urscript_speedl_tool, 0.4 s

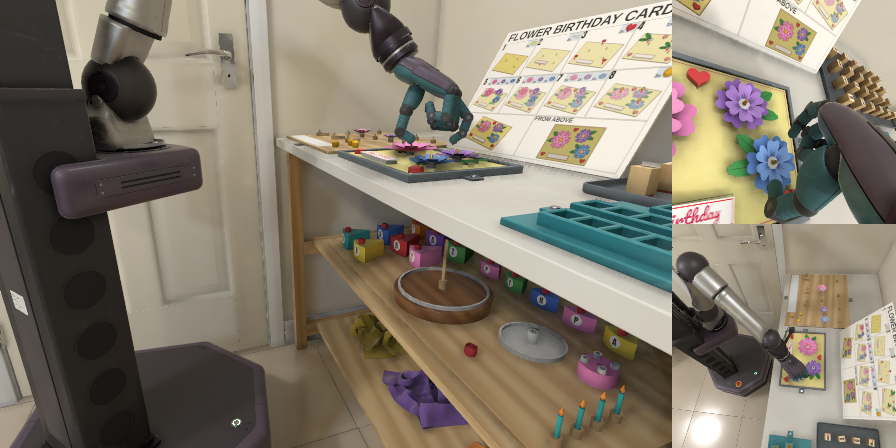R 158 73 648, -1 100 -6, 98 0 -18, 35, tips 15 13 111, 15 82 112, 6 43 74, -9 40 66, -22 39 59. Base. Camera 901, 0 31 95, 100 0 0

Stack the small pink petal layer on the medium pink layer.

speedl(in_tool([0.183, -0.064, -0.019, 0.00, 0.03, -0.04]), a=5)
rq_move(162)
set_thumb([0.000, 0.000, 0.000])
set_index([0.000, 0.000, 0.000])
set_middle([0.000, 0.000, 0.000])
set_ring([0.000, 0.000, 0.000])
set_little([0.000, 0.000, 0.000])
set_base([0.000, 0.000, 0.000])
